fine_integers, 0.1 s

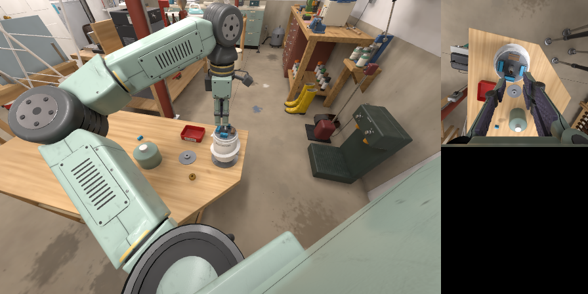R 590 -226 238, 0 0 -100, -88 48 0, 33. Base. Camera 226 -36 549, 59 -30 -75, -45 -89 0
58995,-22609,23850,-16054,26973,-43,3317,0,0,0

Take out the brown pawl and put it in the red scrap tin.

57029,-26279,23432,-13811,28187,-56,3319,-3,-13,1
